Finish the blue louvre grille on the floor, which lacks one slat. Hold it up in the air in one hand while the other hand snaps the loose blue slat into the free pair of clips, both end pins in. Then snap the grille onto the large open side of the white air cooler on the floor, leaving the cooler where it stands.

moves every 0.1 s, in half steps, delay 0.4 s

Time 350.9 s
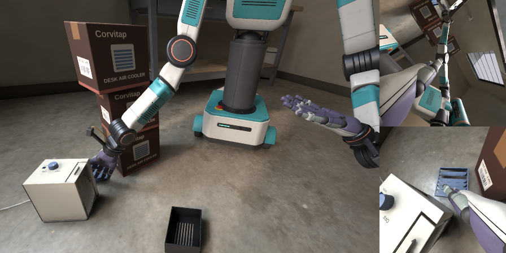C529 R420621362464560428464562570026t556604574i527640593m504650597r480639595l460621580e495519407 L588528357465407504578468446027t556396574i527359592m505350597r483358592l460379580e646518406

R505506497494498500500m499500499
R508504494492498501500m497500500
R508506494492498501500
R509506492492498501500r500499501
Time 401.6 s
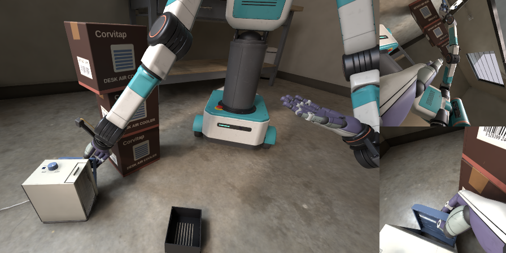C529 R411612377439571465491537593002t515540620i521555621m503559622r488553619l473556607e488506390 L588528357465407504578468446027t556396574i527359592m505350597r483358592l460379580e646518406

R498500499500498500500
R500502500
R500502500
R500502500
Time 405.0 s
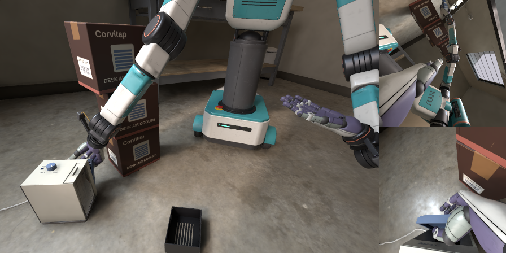C529 R404611376427556461508564576043t515519622i521578623m504576623r488576619l473578607e484506392 L588528357465407504578468446027t556396574i527359592m505350597r483358592l460379580e646518406

R496496499492508503500t500496500i500503500m500504500r500504500l500503499
R496494499490508505500
R494494498490508505500t500496500i500503500m500504500r500504500l500503499
R496496499492508503500m500503500
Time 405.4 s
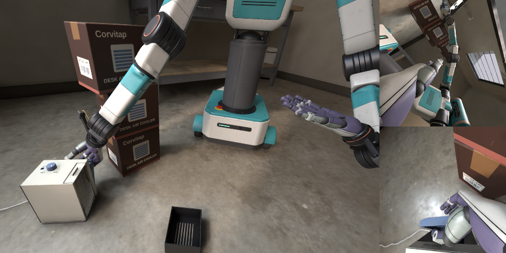C529 R402610376423552463511569572052t515515622i521582623m504580623r488581619l472583606e484506392 L588528357465407504578468446027t556396574i527359592m505350597r483358592l460379580e646518406

R496494499493508505500t500496500i500503500m500504500r500503500l500503499
R497494497492506506500r500503500
R500496497490506505500t500497500i500502500m500503500l500502499
R500496497492506503500
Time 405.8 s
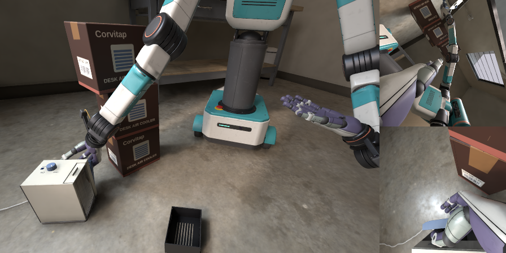C529 R401609376420547464513573567058t515511622i521585623m504584623r488585619l473586605e484506393 L588528357465407504578468446027t556396574i527359592m505350597r483358592l460379580e646518406

Rm500501500
R500498500499500502500
hold
hold
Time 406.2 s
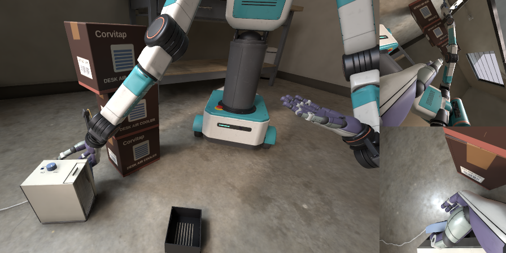C529 R401608376416542465514578561065t515508622i521588623m504588623r488588619l473588605e486507393 L588528357465407504578468446027t556396574i527359592m505350597r483358592l460379580e646518406

hold
hold
R500500503
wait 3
R501496498497502500500t500498500i500501500m500502500r500502500l500502499
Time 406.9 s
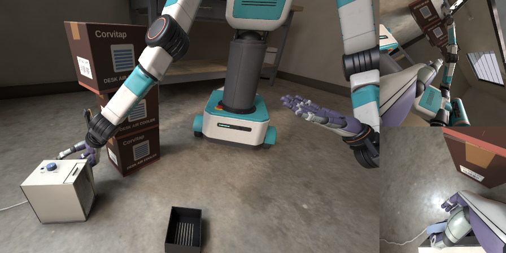C529 R401608376416541465513578561066t515507622i521588623m504588623r488588619l473589604e486507393 L588528357465407504578468446027t556396574i527359592m505350597r483358592l460379580e646518406

R501494498495502503500i500502500
R501492496493502505500t500497500i500503499m500503500r500503500l500503499
R501490496495500503500i500502500l499501500
R502488494496498505500t500497500i500502499m500503500r500503500l499502499
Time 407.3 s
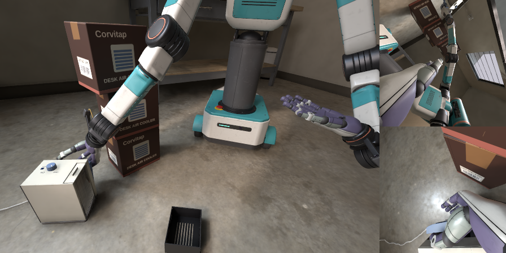C529 R401608376415541466514579560066t515507622i521588623m504588623r488588619l473589604e487507392 L588528357465407504578468446027t556396574i527359592m505350597r483358592l460379580e646518406

R504488493498496506500m500502500
R505490494498494506500t501497500i500503499m500503500r500503500l500502499
R505488491499492504500i500502500m500501500
R506488490502490504500t500497500i500503499m500503500r500503500l500502499
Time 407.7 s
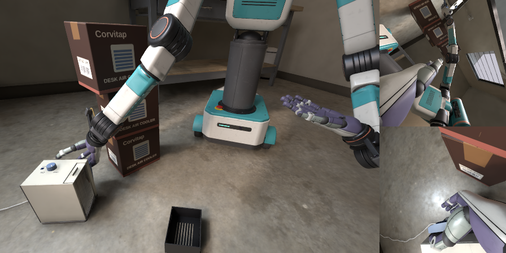C529 R401606375414537464512582557072t514504622i521591622m504591623r488591619l472591603e488507391 L588528357465407504578468446027t556396574i527359592m505350597r483358592l460379580e646518406

R506488490503488505500t500498500i500501500m500502500
R508490488506484505500t500497500i500503499m500503500r500503500l500503499
R506490490509482505500t500499500i500501500l500501499
R506490487510482504500t500496500i500504499m500504500r500504500l500503499
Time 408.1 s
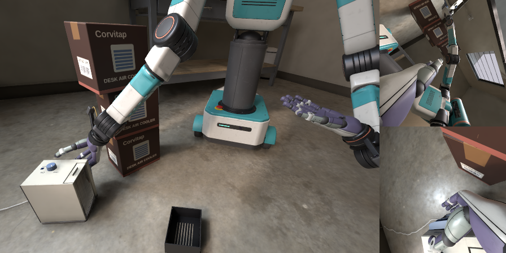C529 R402603373415533460506582556077t515501622i521593622m504593623r488594619l472593603e492506389 L588528357465407504578468446027t556396574i527359592m505350597r483358592l460379580e646518406

R506492487511482502500m500503500
R505492486514480502500r500502500
R503492487514480502500
R505494486516480500500
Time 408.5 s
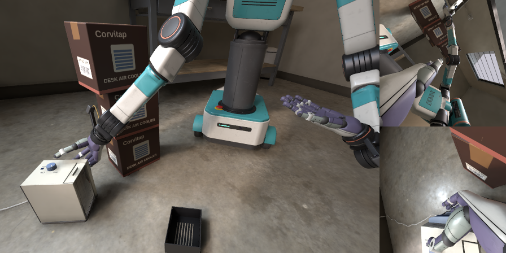C529 R404601370419533451495579561082t515499622i521596621m504596623r488597620l472596601e496506388 L588528357465407504578468446027t556396574i527359592m505350597r483358592l460379580e646518406

R503496487518480500500
R501498487520482499500
R498502487521482497500
R496502489522484496500
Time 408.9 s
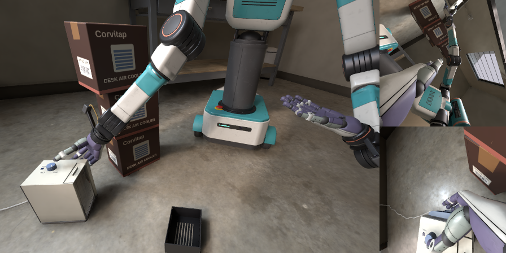C529 R405600367427538443485572567088t515496622i521598621m504599623r487600619l472598600e497505386 L588528357465407504578468446027t556396574i527359592m505350597r483358592l460379580e646518406

R495504490522486496500
R496502489520486496500
R497502492517488496500
R497500492514490496500
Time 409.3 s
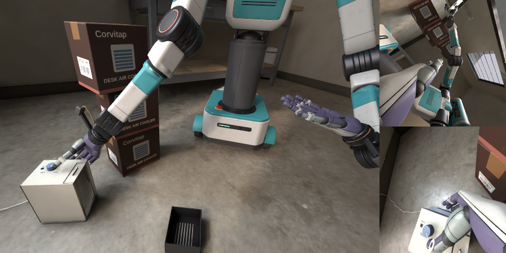C529 R405601364437550440475560576088t515496622i521598621m504599623r487600619l472598600e494502384 L588528357465407504578468446027t556396574i527359592m505350597r483358592l460379580e646518406

R497500495512492495500
R498498496507494498500
R500498497
hold
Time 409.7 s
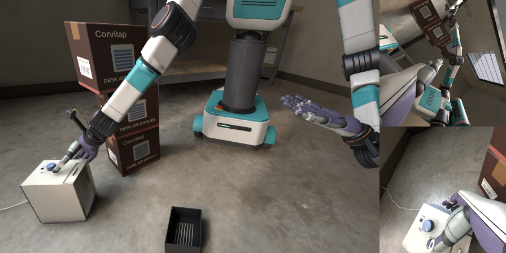C529 R405602362443558442469551581088t515496622i521598621m504599623r487600619l472598600e491501384 L588528357465407504578468446027t556396574i527359592m505350597r483358592l460379580e646518406

hold
hold
R500502500
hold
hold
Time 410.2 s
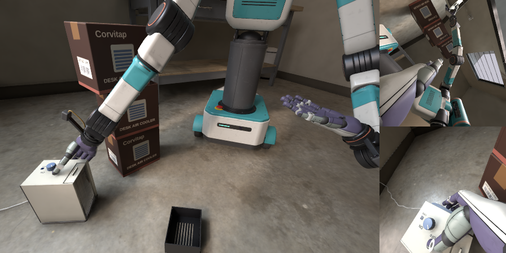C529 R405602361446562443467547582088t515496622i521598621m504599623r487600619l472598600e489500383 L588528357465407504578468446027t556396574i527359592m505350597r483358592l460379580e646518406

R500500500
R500502500
hold
hold
R500500500t499501500
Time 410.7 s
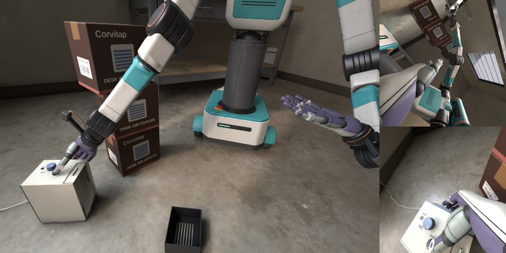C529 R405602361446561443467548582088t515496622i521598621m504599623r487600619l472598600e489500384 L588528357465407504578468446027t556396574i527359592m505350597r483358592l460379580e646518406

hold
R500506503497500500500
R502516504494500500500
R502520507494500500500
R503518508494500500500t496503500
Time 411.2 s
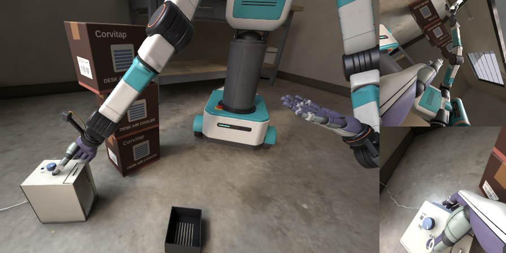C529 R405603361446561442467548582088t516495622i521598621m504599623r487600619l472598600e489501384 L588528357465407504578468446027t556396574i527359592m505350597r483358592l460379580e646518406

R503518508493500502500t493506500
R502518510494500500500t491507500
R502518510497500500500t489509500
R502520513497500500500t486511500
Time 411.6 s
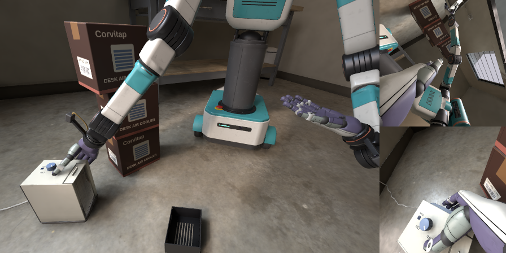C529 R405605361446558439467552579092t521492622i521598621m504599623r487600619l472598600e489503387 L588528357465407504578468446027t556396574i527359592m505350597r483358592l460379580e646518406

R504520511499500502500t484513500
R504520514500500500500t482515500
R504520514502500501500t480517500
R502522515502500501500t479518500
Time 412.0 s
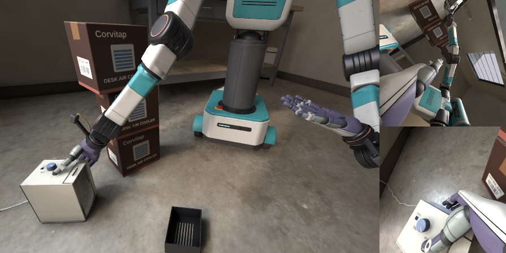C529 R405607362446553435466557575093t524489621i521598621m504599623r487600619l472598600e489506390 L588528357465407504578468446027t556396574i527359592m505350597r483358592l460379580e646518406

R505522515t477520499
R505522515506500500500t476523499
R507522517t475525499
R507522517507500501500t474527498
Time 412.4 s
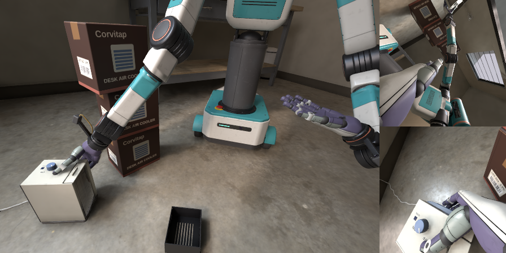C529 R405608362446549432465560572093t526488621i521598621m504599623r487600619l472598600e489508393 L588528357465407504578468446027t556396574i527359592m505350597r483358592l460379580e646518406

R507524517t473528498
Rt472529497
R507522519508500499500
hold
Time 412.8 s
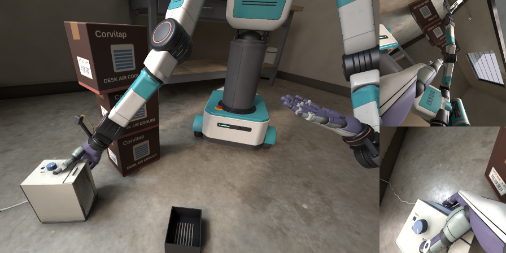C529 R405608361446547430465563570093t526487621i521598621m504599623r487600619l472598600e489510395 L588528357465406505578468446027t556396574i527359592m505350597r483358592l460379580e646518406

Rt471529497
R508524518t471530496
hold
Rt470531496
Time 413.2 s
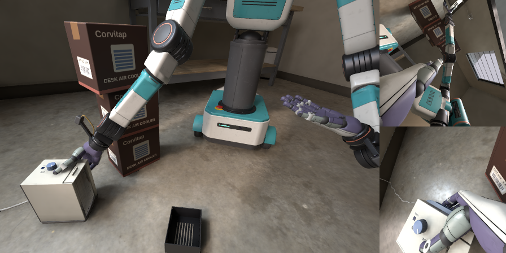C529 R405609361446546429465564568093t526487621i521598621m504599623r487600619l472598600e489511396 L588528357465406504578468446027t556396574i527359592m505350597r483358592l460379580e646518406

R507522519
hold
hold
hold
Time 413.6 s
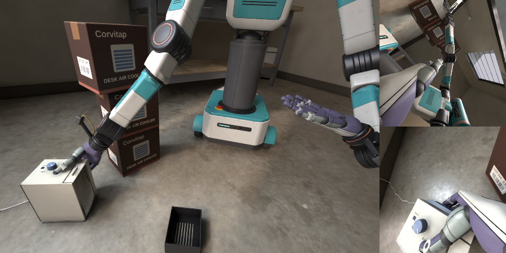C529 R405609361446546429465564568093t527488620i521598621m504599623r487600619l472598600e489511396 L588528357465406505578468446027t556396574i527359592m505350597r483358592l460379580e646518406

Rt470531495
hold
Rt470532495
R507524519
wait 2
R507524519513502501500
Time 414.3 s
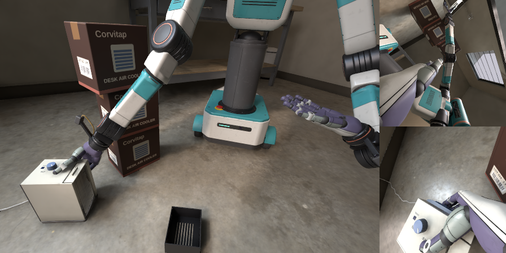C529 R405609361446546429465564568093t526488620i521598621m504599623r487600619l472598600e489511396 L588527357465406505578468446027t556396574i527359592m505350597r483358592l460379580e646518406

hold
Rt470532495
hold
hold
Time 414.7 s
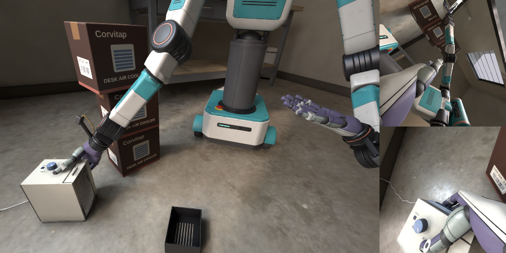C529 R405609361446546429465564568093t526488620i521598621m504599623r487600619l472598600e489511396 L588527357465406505578468446027t556396574i527359592m505350597r483358592l460379580e646518406

hold
Rt470532495
hold
Rt470533495
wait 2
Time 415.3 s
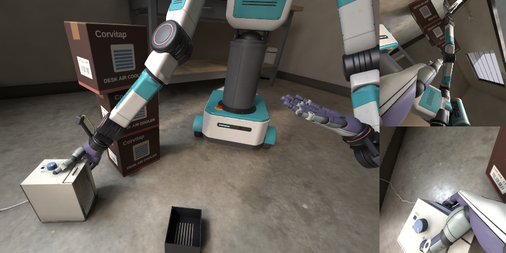C529 R405609361446545429465564568093t526489621i521598621m504599623r487600619l472598600e489511396 L588527357465406505578468446027t556396574i527359592m505350597r483358592l460379580e646518406

hold
Rt470533495
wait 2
R508528521513502501500
R511530521511504502500t470533495
R514530520511504502500
R516530522511502502500
R517530520511502502500t469534495
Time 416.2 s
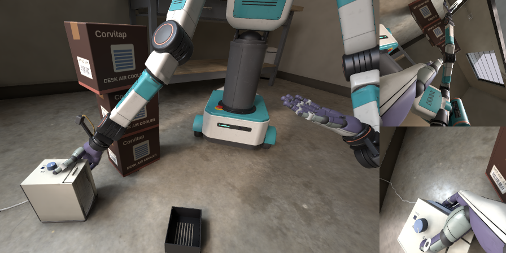C529 R405608361446545429465564568093t526489621i521598621m504599623r487600619l472598600e490511397 L588527357465406505578468446027t556396574i527359592m505350597r483358592l460379580e646518406

R517530520511504502500
R517530517510502501500
R517528514508500497500t468534495
R516528512507500495500t468534495r500499500
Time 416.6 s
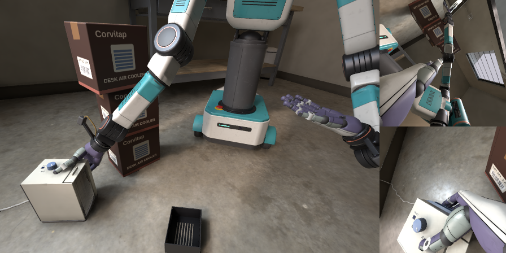C529 R406609361443543430465564568093t529489621i521598621m504599623r488600619l472598600e491513399 L588527357465406505578468446027t556396574i527359592m505350597r483358592l460379580e646518406

R516526509505502494500
R515526508505502494500
R516526506504502495500r498496501
R514528505502500494500t469534495m499498501
